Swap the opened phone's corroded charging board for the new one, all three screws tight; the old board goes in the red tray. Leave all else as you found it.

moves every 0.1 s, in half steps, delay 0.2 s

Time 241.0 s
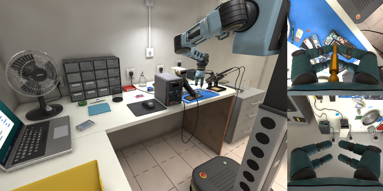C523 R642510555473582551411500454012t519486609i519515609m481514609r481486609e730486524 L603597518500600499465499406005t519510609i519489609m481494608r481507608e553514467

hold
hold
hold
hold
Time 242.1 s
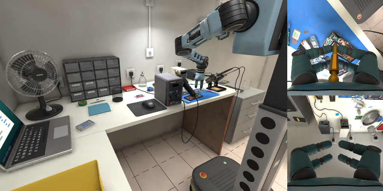C523 R642510555473582551411500454012t519486609i519515609m481514609r481486609e730486524 L603601518500600500465500406005t519510609i519489609m481494608r481507608e554515467

L520518505
L514510503
hold
hold
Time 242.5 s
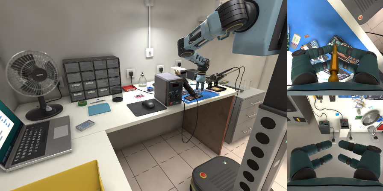C523 R642510555473582551411500454012t519486609i519515609m481514609r481486609e730486524 L606604519500600500465500406005t519510609i519489609m481494608r481507608e559517468

hold
L502498496
hold
L502500496
L500502496
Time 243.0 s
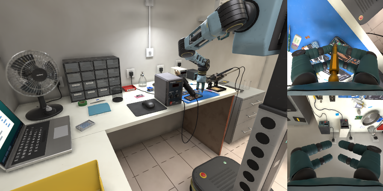C523 R642510555473582551411500454012t519486609i519515609m481514609r481486609e730486524 L606604519500600500465500406005t519510609i519489609m481494608r481507608e559517468

hold
hold
L500500498
hold
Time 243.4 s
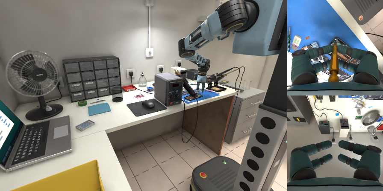C523 R642510555473582551411500454012t519486609i519515609m481514609r481486609e730486524 L607605519500600500465500406005t519510609i519489609m481494608r481507608e559518468

hold
hold
L500498496
L498496496
L498498496
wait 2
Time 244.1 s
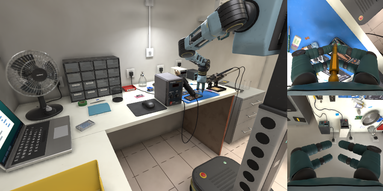C523 R642510555473582551411500454012t519486609i519515609m481514609r481486609e730486524 L607605519500600500465500406005t519510609i519489609m481494608r481507608e559518468

L500504498
L500508498
hold
L500506496
hold
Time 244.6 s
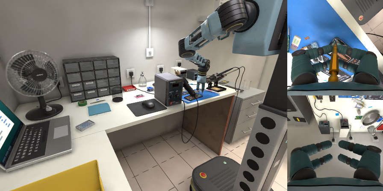C523 R642510555473582551411500454012t519486609i519515609m481514609r481486609e730486524 L607605519500600500465500406005t519510609i519489609m481494608r481507608e559518468

hold
hold
L498506496
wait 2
L497506490500454500500t500495497i500507495m500505497r500495497
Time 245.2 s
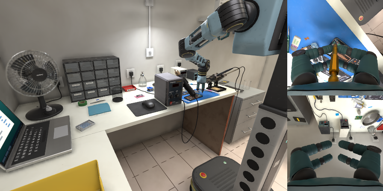C523 R642510555473582551411500454012t519486609i519515609m481514609r481486609e730486524 L607605519500600500465500406005t519510609i519489609m481494608r481507608e559518468

L495506482500408500500i500508494m500506496r500494496
L496506476500370500500
L500506472500354502500
L504506474498348502500e498534474
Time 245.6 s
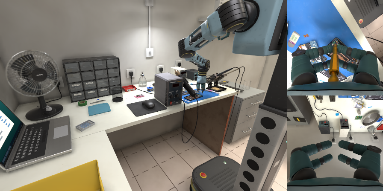C523 R642510555473582551411500454012t519486609i519515609m481514609r481486609e730486524 L607605517501600500491500400004t519510609i519489609m481495607r481506608e558519466

L510506473498346502500
L515506477500346500500
L517506481500346500500
L519506485500348500500
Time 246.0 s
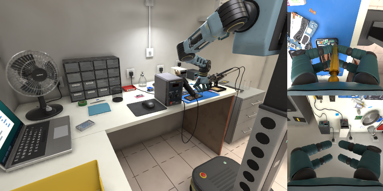C523 R642510555473582551411500454012t519486609i519515609m481514609r481486609e730486524 L608605514500600500566500425004t519510609i519489609m481495607r481506608e557524462

L521506491498346500500
L524506494498346502500
L524506500498346502500e539536481
L520506507500346502500e543536483
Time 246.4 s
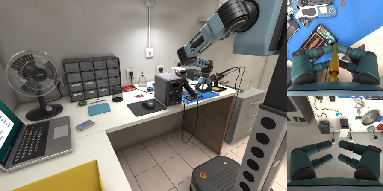C523 R642510555473582551411500454012t519486609i519515609m481514609r481486609e730486524 L611605512501600500600499498004t519510609i519490609m481495607r481506608e560529459

L519506511500346500500
L515506513500346500500
L511506515500346500500
L507506520500346500500
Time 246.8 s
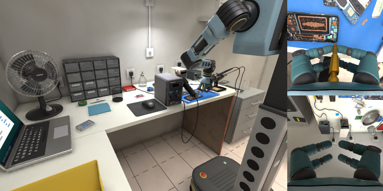C523 R642510555473582551411500454012t519486609i519515609m481514609r481486609e730486524 L614605513500600500576500565004t519510609i519490609m481495607r481506608e564533457

L503506520498346500500
L495506520498346500500e532508502
L489506521498346500500e521498509
L483506517500346502500e511496509
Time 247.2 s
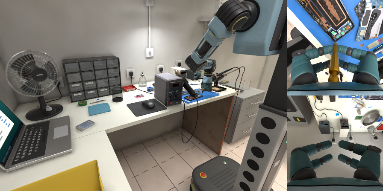C523 R642510555473582551411500454012t519486609i519515609m481514609r481486609e730486524 L617605516500600500503500600004t519510609i519490608m481495607r481506608e571536456

L479506515500346502500e505494508
L477506512500346500500e500496506
L476506508500346500500e498498502
L474506502500346500500e492498499
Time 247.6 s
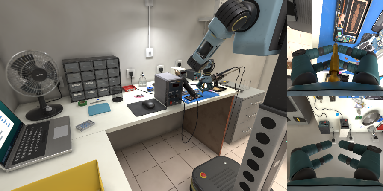C523 R642510555473582551411500454012t519486609i519515609m481514609r481486609e730486524 L615605520500600500428500570004t519510609i519490608m481495607r481506608e573536457

L474506498500354500500t500494496i500507496e491502493
L480506495500392500500
L488506493500436500500
L495506492
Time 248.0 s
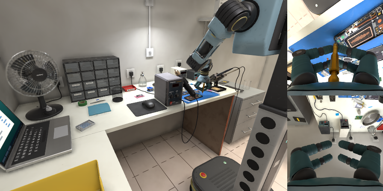C523 R642510555473582551411500454012t519486609i519515609m481514609r481486609e730486524 L611605522500600500401500485004t519510609i519490608m481495607r481506608e572536457

hold
Lm500506496r500494496
hold
L500498498i500506497
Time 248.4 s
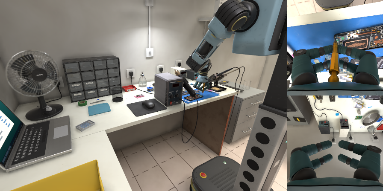C523 R642510555473582551411500454012t519486609i519515609m481514609r481486609e730486524 L610605522500600500405500467001t519509608i519491608m481495607r481506608e572536457

hold
hold
Lt500497499i500505497m500507496r500493496
hold
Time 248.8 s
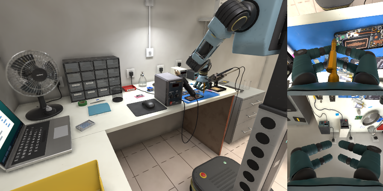C523 R642510555473582551411500454012t519486609i519515609m481514609r481486609e730486524 L610605522500600500406500467000t519506607i519494607m481495608r481506608e572536457

L498500496t500498499i500504497m500506496r500494496
L500504496500502500500t500502500i500500499m500501498r500499498
L500506496t500507501i500494501m500493500r500506500
L500504496500504500500t500509502i500491502m500490501r500509501
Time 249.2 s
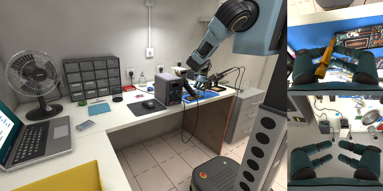C523 R642510555473582551411500454012t519486609i519515609m481514609r481486609e730486524 L610605521500600500406500467000t519506607i519494607m481495608r481506608e572536456

L504502496500522498500t500507502
L510500497500564498500
L518500497500608500500
L522498495500640500500
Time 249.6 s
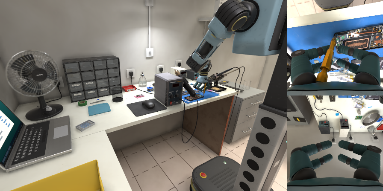C523 R642510555473582551411500454012t519486609i519515609m481514609r481486609e730486524 L610606521500600500404500473012t519515609i519487609m481486609r481514609e572536457

L521498491502652500500t500499500
L519498485500656498500m500501500
L517500479500658500500r500499500
L512498475500658500500
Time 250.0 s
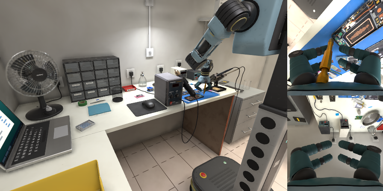C523 R642510555473582551411500454012t519486609i519515609m481514609r481486609e730486524 L614606521500600500410500544013t519515609i519485609m481485609r481515609e570532460

L508498473500658500500
L504498472500658500500
L498500472498658500500
L492498474498658500500
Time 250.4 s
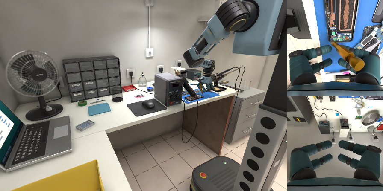C523 R642510555473582551411500454012t519486609i519515609m481514609r481486609e730486524 L616606518500600501465499594013t519514609i519485609m481486609r481514609e568530462

L486500475498658500500
L482500477498658500500
L479500481500658498500
L477498487500658498500
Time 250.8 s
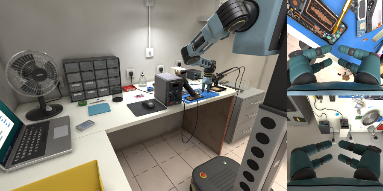C523 R642510555473582551411500454012t519486609i519515609m481514609r481486609e730486524 L615606513500600500558500581013t519514609i519485609m481486609r481514609e562525464

L475498492500640500500
L484498495500596500500
hold
hold
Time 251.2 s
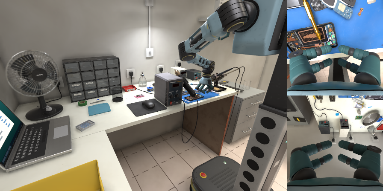C523 R642510555473582551411500454012t519486609i519515609m481514609r481486609e730486524 L611606512500600500599500512013t519514609i519485609m481486609r481514609e558520465

hold
hold
L500480496t500504500i500497500m500496500r500504500
L500458496500502500500t500508500i500493500m500492500r500508500
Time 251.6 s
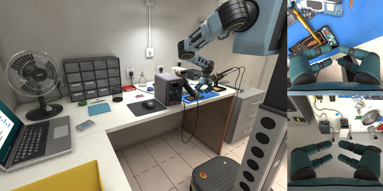C523 R642510555473582551411500454012t519486609i519515609m481514609r481486609e730486524 L611606512500600500600500499013t519514609i519485609m481486609r481514609e558520466

L498434498500508500500i500493500e478478501
L494416498500518500500
L486394497498542500500
L480374495498566500500
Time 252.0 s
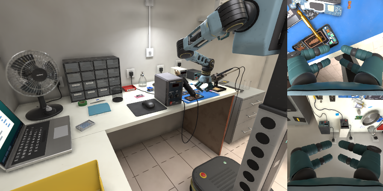C523 R642510555473582551411500454012t519486609i519515609m481514609r481486609e730486524 L611601512500600500600500498024t519520609i519480609m481480609r481520609e556518466

L474358494500586500500
L470354494500594502500
L459354493504594504500
L449358491509590507500
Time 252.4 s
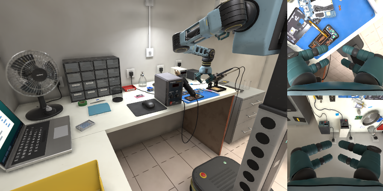C523 R642510555473582551411500454012t519486609i519515609m481514609r481486609e730486524 L608580511500600501593500463028t519522609i519478609m481478609r481522609e547505466

L433364488517582509500
L421370485523574511500
R498498496 L413376484527570512500
L407378482529566512500
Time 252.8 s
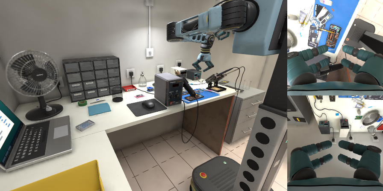C523 R642510555473582551411500454012t519486609i519515609m481514609r481486609e730486524 L601561511499600506569505428028t519522609i519478609m481478609r481522609e539495464

L405380484531564512500
L403382482533562512500
L399386483537560514500
L393392483541556513500
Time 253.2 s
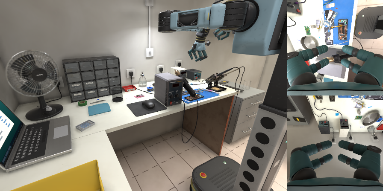C523 R642510555473582551411500454012t519486609i519515609m481514609r481486609e730486524 L585539509499597525533524409028t519522609i519478609m481478609r481522609e524483445

L387402481547548511500
L378410480551542509500
L374416478555538506500
L376424480555534506500
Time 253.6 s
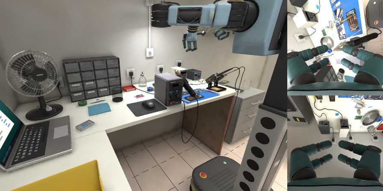C523 R642510555473582551411500454012t519486609i519515609m481514609r481486609e730486524 L568522507504589546504546411028t519522609i519478609m481478609r481522609e517480419

L409444484540524505500
L447468491
L480486497510504501500
hold
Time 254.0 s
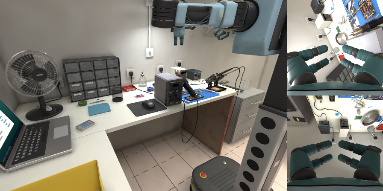C523 R642510555473582551411500454012t519486609i519515609m481514609r481486609e730486524 L551511505512574566488567427028t519522609i519478609m481478609r481522609e519482396

hold
hold
Rt500498502i500502502m500502503r500498503
Rt500487513i500512513m500512514r500488514
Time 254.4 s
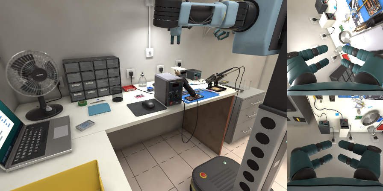C523 R642510555473582551411500454012t519486609i519515609m481514609r481486609e730486524 L549510505512572568487569429028t519522609i519478609m481478609r481522609e519482395

Rt500470521i500531521m500531522r500468522
Rt500458520i500544520m500544520r500456520
Rt500463510i500540511m500540511r500460511
Ri500524503m500525503r500476503
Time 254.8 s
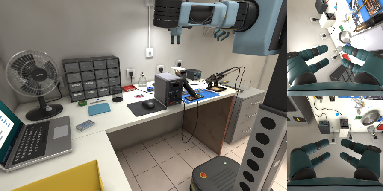C523 R642510555473582551411500454048t519467626i519531625m481531625r481469626e730486524 L549510505512572568487569429028t519522609i519478609m481478609r481522609e519482395

Rt500488499i500513499m500514499r500487499
Rt500495499m500506499
hold
R493514492498500498500t500511500i500489500m500489500r500511500
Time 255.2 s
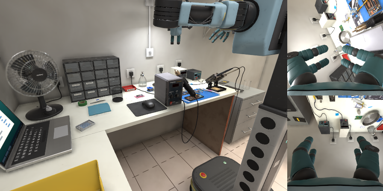C523 R642510555473582551411500454112t519435632i519564632m481564632r481436632e730486524 L549510505512572568487569429028t519522609i519478609m481478609r481522609e519482395

R477542479492500497500r500511500
R460570467488500493500t500511499m500489499r500510499
R449586457486500493500t500510499i500490499m500490499r500509499 L500500498
R445592455483500491500t500510499i500490499m500490499r500510499
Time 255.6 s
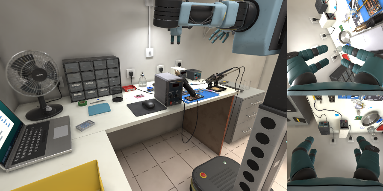C523 R641512554474583550411500454099t519443632i519558632m481558632r481442632e729486525 L549510505512572568487569429028t519522609i519478609m481478609r481522609e519482395

R445592453484500493500t500512500i500490500m500488500r500511500
R445592453483500491500t500512500i500489500m500488500r500512500
R445592453484498493500t500513500i500488500m500487500r500512500
R445592455484498493500t500512500i500489500m500488500r500512500
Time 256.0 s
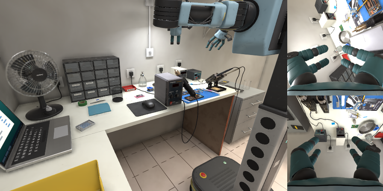C523 R631528547479588542411500454073t519457631i519546631m481545631r481454631e717494530 L549510505512572568487569429028t519522609i519478609m481478609r481522609e519482395

R445592455484498493500t500512500i500488500m500488500r500512500
R447594455484500493500t500512500i500488500m500488500r500512500
R447592453483500491500t500512500i500488500m500488500r500512500e430540505
R447592453485500491500t500511500i500488500m500488500r500512500e430538501
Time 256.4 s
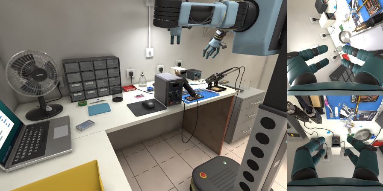C523 R623541541482592534411500454049t519470631i519535631m481533631r481466631e708499532 L549510505512572568487569429028t519522609i519478609m481478609r481522609e519482395

R447592453485498491500t500505500i500488500m500490500r500511500
R445592455484498493500t500504500i500494500m500495500r500506500
R445592455484500493500t500501500i500498500m500499500r500502500
R447592455484500493500t500505499i500495498m500494498r500506498
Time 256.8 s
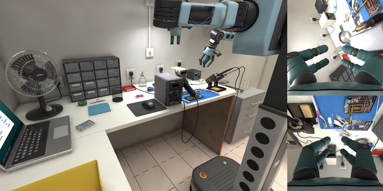C523 R614556534487596526411501454022t519483631i519521631m481520631r481479631e697506532 L549510505512572568487569429028t519522609i519478609m481478609r481522609e519482395

R447594455484500493500t500501500i500499500m500499500r500501500
R449592457486498495500i500498500m500498500r500502500
R451592459486498495500
R462588468488500497500t500499500
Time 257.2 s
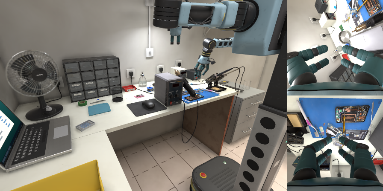C523 R604573526493598516411501454015t519486631i519516631m481516630r481484631e683514529 L549510505512572568488569429028t519522609i519478609m481478609r481522609e519482395

R474584478492500499500t500499500
R487580487
R496576494
R500562498
